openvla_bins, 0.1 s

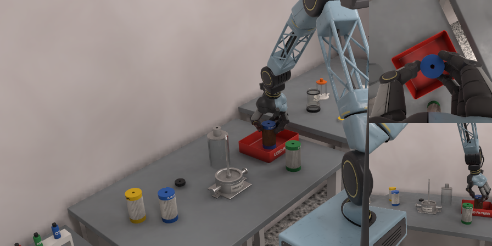R 337 9 1939, 3 67 74, 97 -20 14, 48, tips 0 -32 176, 30 26 178, 0 39 178, -30 24 177. Camera 966, -11 -90 -42

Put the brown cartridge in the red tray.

128 128 128 128 128 128 78 128 125 128 128 130 128 128 130 128 128 129 128
